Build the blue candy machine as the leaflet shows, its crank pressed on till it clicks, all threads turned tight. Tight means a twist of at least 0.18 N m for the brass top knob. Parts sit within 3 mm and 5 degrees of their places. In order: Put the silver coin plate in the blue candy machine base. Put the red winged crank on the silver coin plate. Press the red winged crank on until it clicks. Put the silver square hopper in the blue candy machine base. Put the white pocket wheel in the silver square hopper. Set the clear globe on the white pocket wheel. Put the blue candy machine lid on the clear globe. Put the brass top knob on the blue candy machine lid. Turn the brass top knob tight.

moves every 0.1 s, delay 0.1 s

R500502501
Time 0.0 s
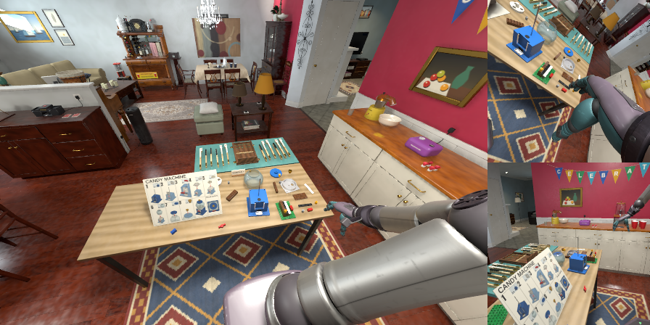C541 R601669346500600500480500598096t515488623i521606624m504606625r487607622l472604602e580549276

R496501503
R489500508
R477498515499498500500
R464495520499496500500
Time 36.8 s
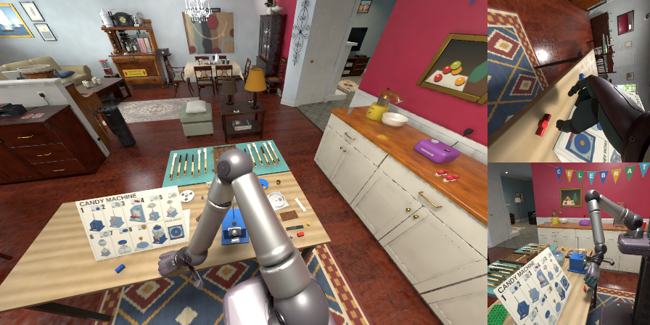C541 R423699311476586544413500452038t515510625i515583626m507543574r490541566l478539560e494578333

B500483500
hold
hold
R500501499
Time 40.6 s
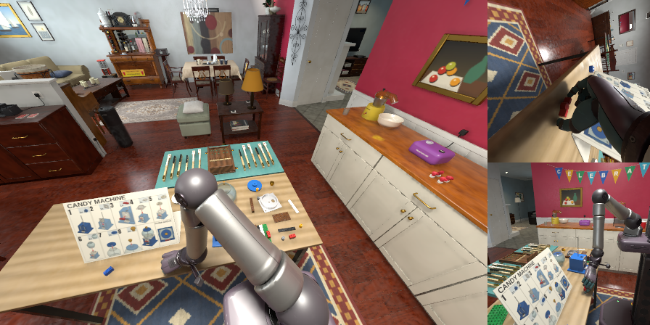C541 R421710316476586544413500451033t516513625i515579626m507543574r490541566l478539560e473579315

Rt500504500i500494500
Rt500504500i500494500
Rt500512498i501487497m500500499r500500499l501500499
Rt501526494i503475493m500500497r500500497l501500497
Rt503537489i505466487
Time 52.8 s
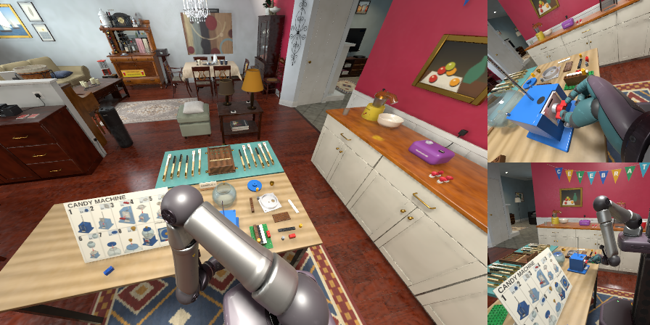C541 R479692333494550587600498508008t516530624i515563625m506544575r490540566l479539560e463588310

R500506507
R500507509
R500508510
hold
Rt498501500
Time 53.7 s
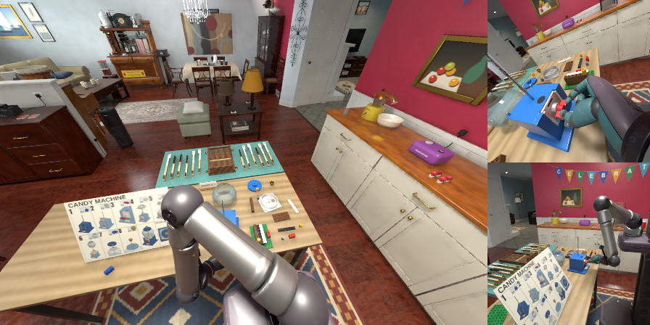C541 R479692333494550587600498508003t516533624i516559624m506544573r490540564l479539558e463589311

R501507510t499506498i500497499m500500497r500500497l501500497
R502507511t499499501i499503501m500500497r500500497
R501508510t499496502i499506503m500500497r500500497l500500498
Rt499495502i499508503m500500497r500501498l500501498
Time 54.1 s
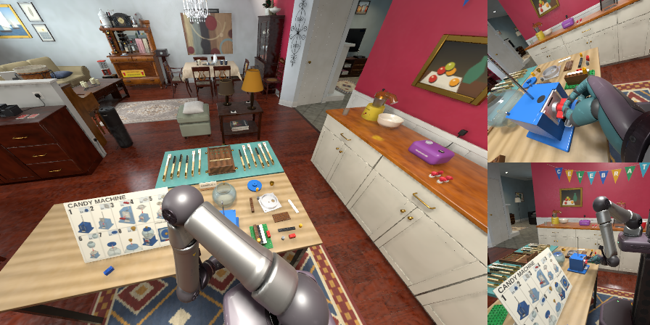C541 R479693334494550587600498508000t517541621i517551621m506544569r490540561l479539555e463589311

Rt498493502i498509503l500501499
Ri498510504m500500499r499502500l500501500
Rt498492503m500500502r499501502l500500502
Ri498511504m500500503
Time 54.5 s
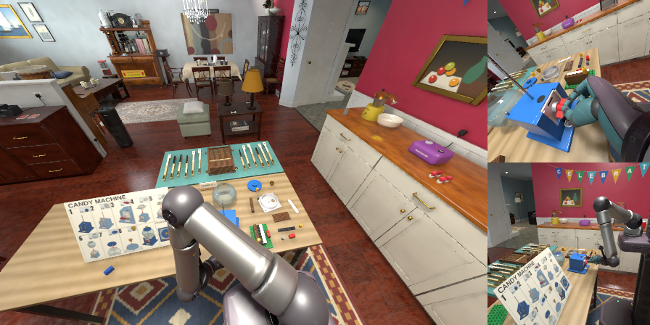C541 R479693334494550587600498508000t517540621i517550621m506544567r490541560l479540554e463590312

R500506509t498492503m500500503r500500503l500499502
R500502505t498491503m500500503l500499502
R500499501r500499502
R500497498i498511504
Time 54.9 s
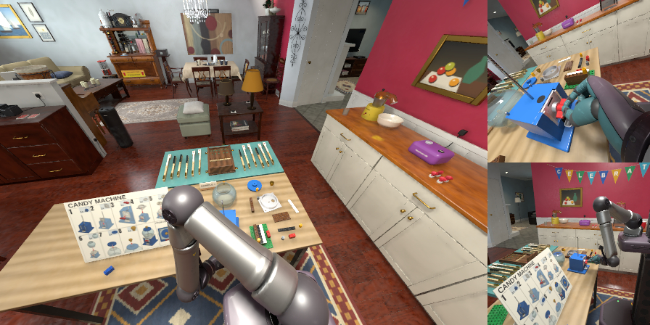C541 R479693334494550587600498508000t517540621i517551621m506544571r490541563l478539557e463589311

R501496497i498511504m500500501r500500501l501500501
Rr500500501
R502499498
hold
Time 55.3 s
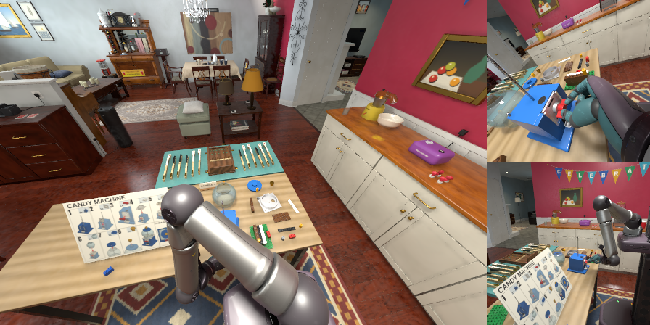C541 R479691332494550586600498508004t515533624i516559624m506544572r490541564l479539558e464588310

hold
Rm500500501
hold
Rt500499500i500502500m500500502r500500502l500500502
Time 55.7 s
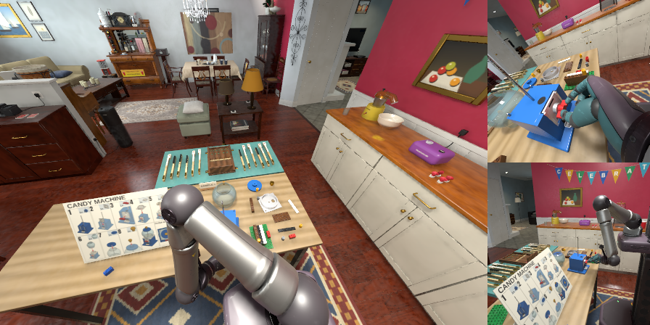C541 R479691332494550586600498508007t515532624i515562625m506544573r490540564l479539558e464588310

hold
R501498496500499502500
R502496494
hold
hold
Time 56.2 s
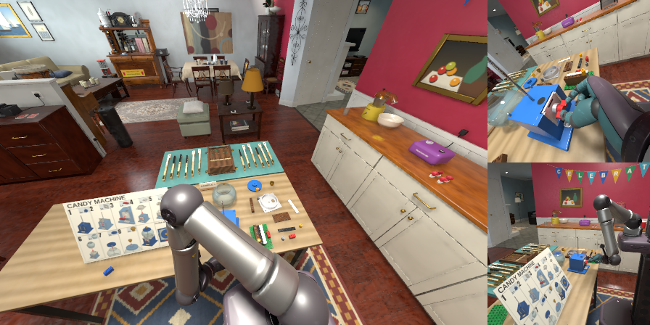C541 R479691331493550586600499509008t515531624i516563625m506544574r490540566l479539560e464587309

hold
R501500498
R501499498500500501500
hold
hold
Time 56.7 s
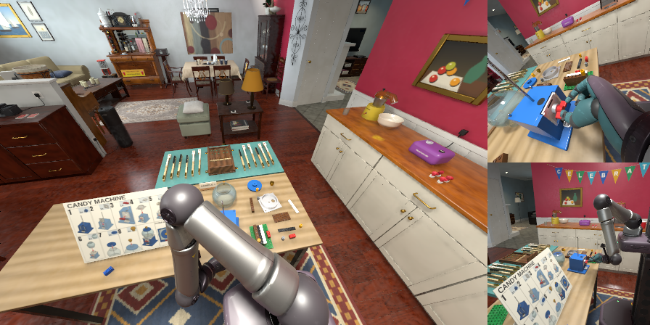C541 R479690330492550586600500509008t515531624i516563625m506544574r490540566l479539560e464586309

hold
R502503500500501500500
R502505502500502501500
R502506504
R501506505
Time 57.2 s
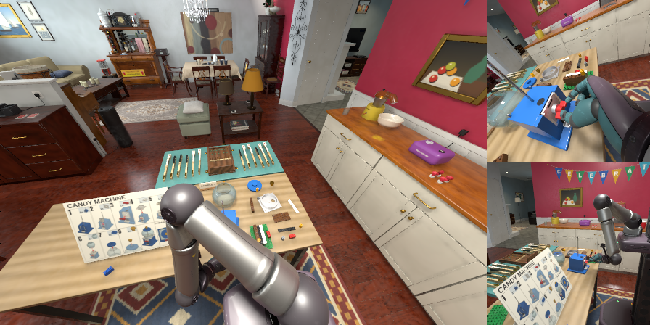C541 R479690331493550586600500508008t515531624i516563625m506544574r490540566l479539560e464586309

R500506505
R500506504
hold
hold
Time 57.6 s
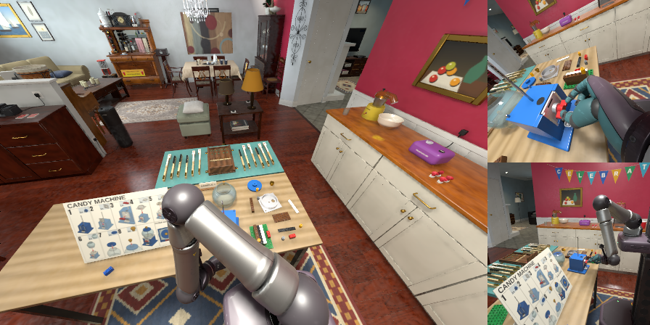C541 R479692332493550586600501507008t515531624i516563625m506544574r490540566l479539560e464587310

Ri499500501
Rt499499501
hold
hold
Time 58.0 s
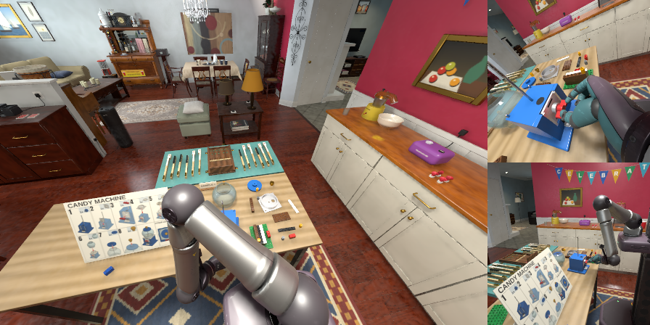C541 R479692332493550587600501507008t516531624i515563626m506544574r490540566l479539560e464588311

R500505505t498499500
R500506507
R500507509i499501500
R500508510t497499500
R499509510
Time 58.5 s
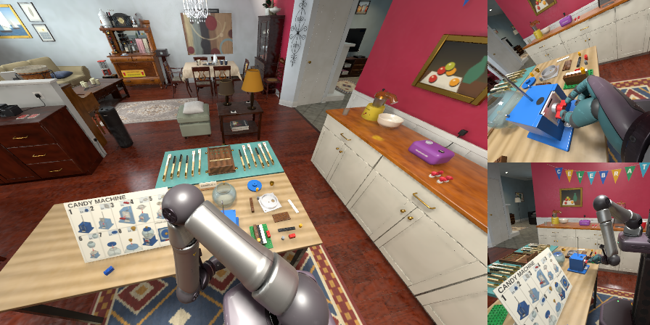C541 R479692333493550587600501507008t516531624i515563626m506544574r490540566l479539560e464588311

hold
Ri499502500
hold
Rt496499501
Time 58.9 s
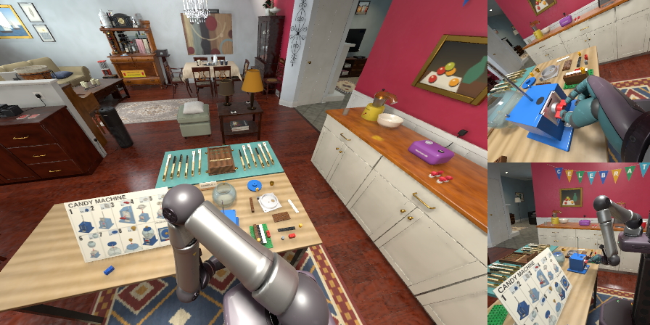C541 R479692334493549587600501507008t516531624i515563625m506544574r490540566l479539560e464588312

hold
R500508511
R500509512t495498500
R500510513
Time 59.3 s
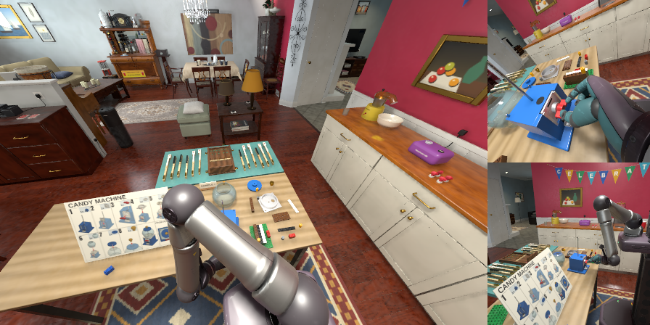C541 R479692334493549587600501507008t516531625i515563625m506544574r490540566l479539560e464588312

hold
R499510513i499502501
hold
hold
R499510514
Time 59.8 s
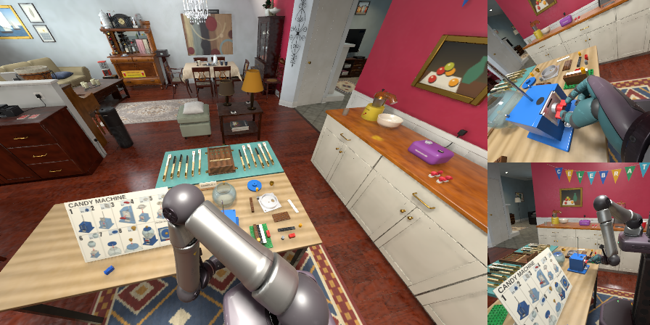C541 R479692334493549587600501507008t516530624i515562625m506544574r490540566l479539560e464588312

R499511514t495499501i499503502
hold
R498511515
R498511515t494499500i498504501
hold
Ri499505501
hold
R499512515t494498500
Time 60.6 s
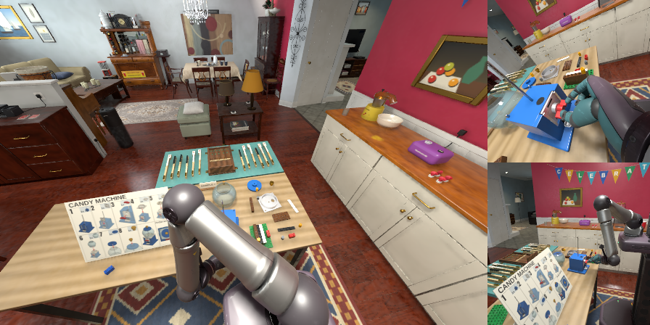C541 R479692334494549587600501507008t516531624i515563626m506544574r490540566l479539560e464588313

R499512516i499505500
hold
hold
hold
Rt493498500
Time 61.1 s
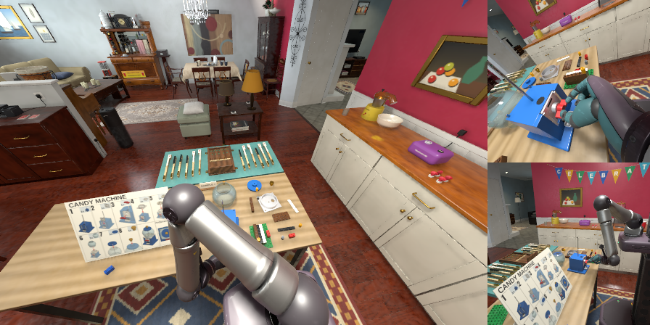C541 R479692335493549587600501507008t515531624i515563624m506544574r490540566l479539560e464588313

Ri498504502
hold
R499511514
R499505508
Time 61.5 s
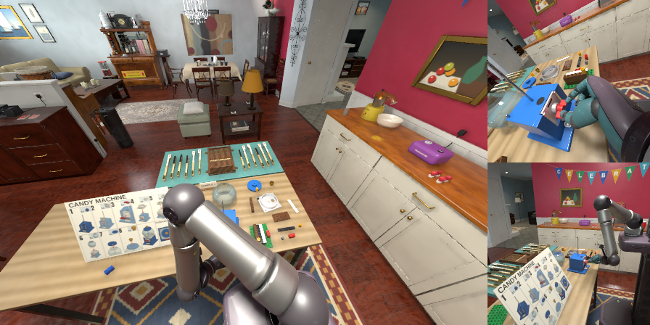C541 R479692335493549587600501507008t515530624i515563625m506544574r490540566l479539560e464588313

R500498501
R500496498t494497501
R501495496
Rt499498501
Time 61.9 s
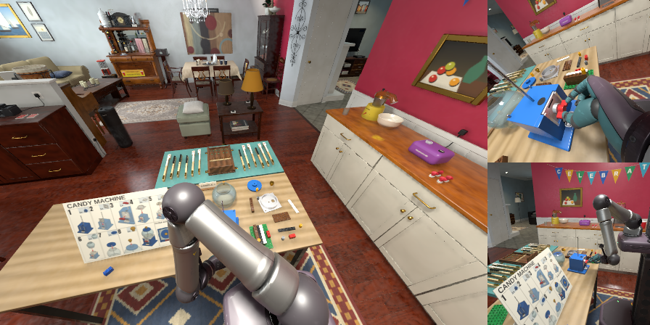C541 R479691332493550586600501507010t510529624i515565626m506544574r490540566l479539560e465586310

R501498497t503500500i500499500
Rt505502500i500497499
Rt505502500
R501501499i500498499
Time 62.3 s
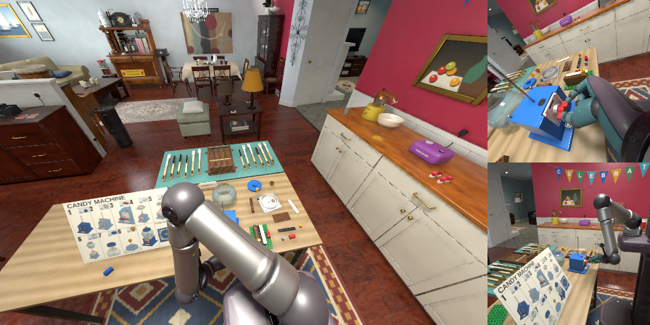C541 R479690332493550586600501507011t513529625i515565626m506544574r490540566l479539560e465586310

hold
R501501498
R502501496500499499500
R502500495500498499500
hold
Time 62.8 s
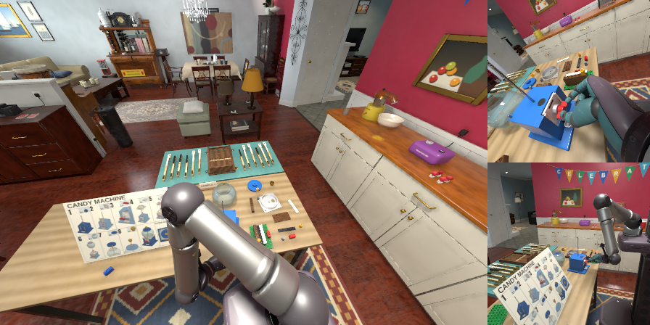C541 R479690331493550586600501507009t515530625i515563625m506544574r490540566l479539560e465586309

hold
hold
hold
R501503501500499501500
R502504502500497502500
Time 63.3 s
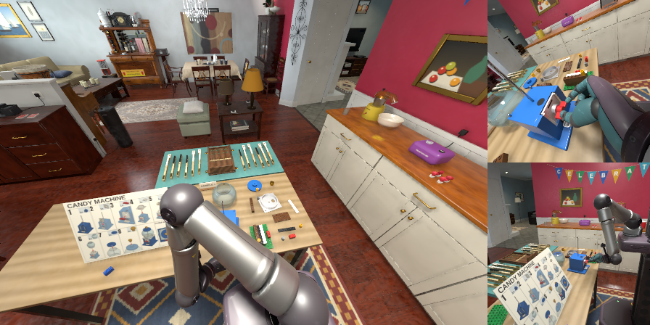C541 R479690330492550586600500509009t515530625i515563625m506544574r490540566l479539560e464586309

R502506504
R501506505
R500506505
R500505505500500501500
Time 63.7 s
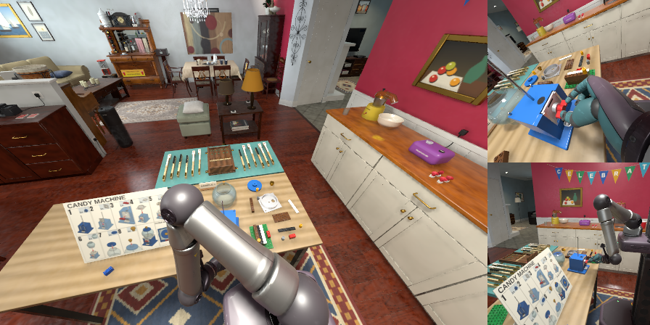C541 R479691332489550586599502512009t515530625i515563625m506544574r490540566l479539560e464586309

R501504503
Rt500501499
hold
hold
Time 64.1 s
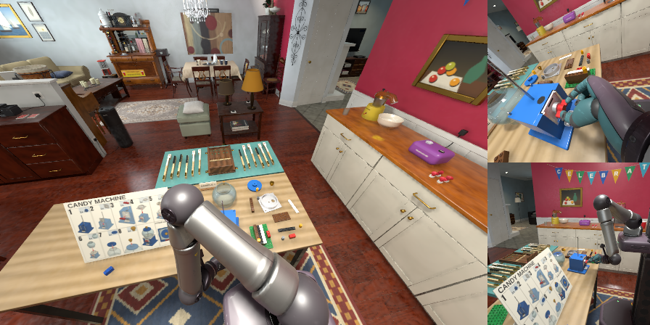C541 R479692333489550586599502512009t515529624i515563625m506544574r490540566l479539560e464587310

hold
R500505504
R500506506
R500508508
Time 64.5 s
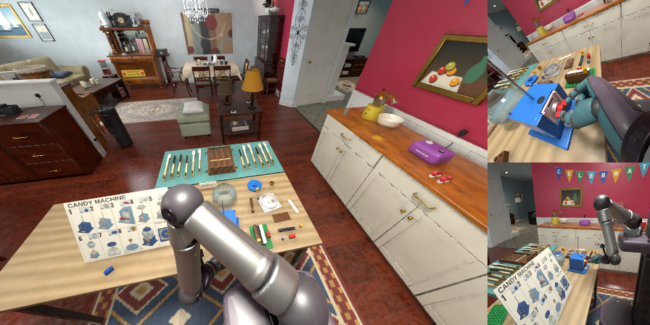C541 R479692333489550586599502511009t516529624i515563625m506544574r490540566l479539560e464587310

R499509510t499502500
hold
R499508510t499503500
Rt498503500
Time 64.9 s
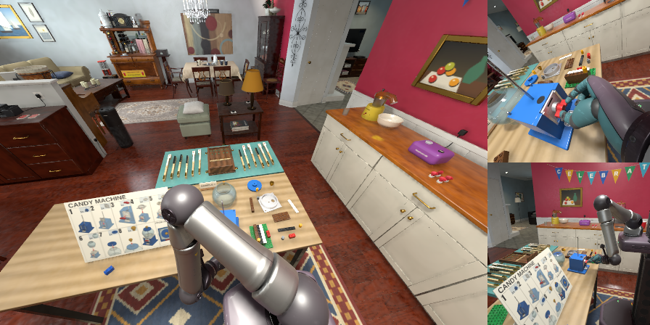C541 R479692334489549586599502512009t516529624i515563625m506544574r490540566l479539560e463588311

hold
Ri499501501
Rt497504499
R499509510i499502501
R499510512
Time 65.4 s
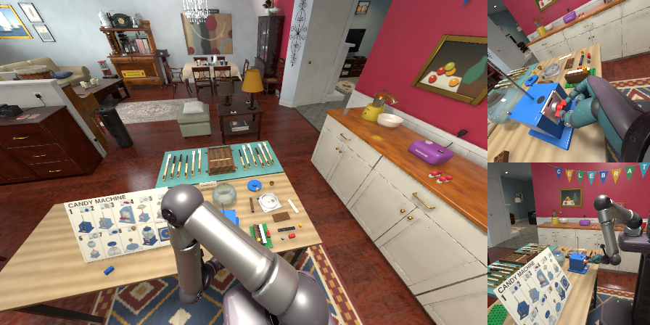C541 R479692334489549586599502512009t516529625i515563625m506544574r490540566l479539560e463588311

R499510513t496504499
hold
hold
R499511514
R499512515
